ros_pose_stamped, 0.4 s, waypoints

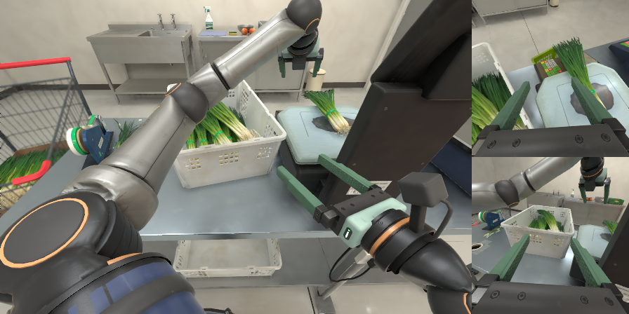R 360 138 245, 39 91 -14, 92 -40 -2, 80. L 674 341 289, 68 27 -68, 46 -88 11, 80. Camera 101 58 481, 54 52 -66, 69 -72 0
right_pose: {position: {x: 0.3604, y: 0.1380, z: 0.2447}, orientation: {x: -0.634, y: -0.407, z: -0.545, w: 0.367}}
right_gripper: {position: 0.0795}
left_pose: {position: {x: 0.6736, y: 0.3406, z: 0.2895}, orientation: {x: -0.885, y: -0.238, z: -0.399, w: 0.043}}
left_gripper: {position: 0.0800}

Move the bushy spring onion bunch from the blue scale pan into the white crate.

right_pose: {position: {x: 0.3460, y: 0.1186, z: 0.2478}, orientation: {x: -0.634, y: -0.408, z: -0.546, w: 0.366}}
left_pose: {position: {x: 0.7384, y: 0.2621, z: 0.2504}, orientation: {x: -0.882, y: -0.234, z: -0.408, w: 0.035}}
